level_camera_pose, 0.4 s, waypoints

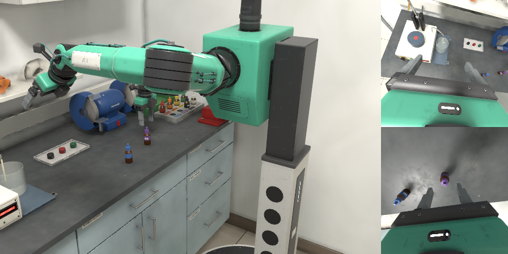R -200 711 1732, 0 100 0, 53 1 85, 60. L -445 405 1157, -59 71 39, 54 -1 84, 110. Base. Camera 832, 0 39 92, 100 -1 0
R450678683500600500553501585060 L389601539441571539554499584110 B500500500

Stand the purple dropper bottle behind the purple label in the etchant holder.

R450696683500600500553500585054
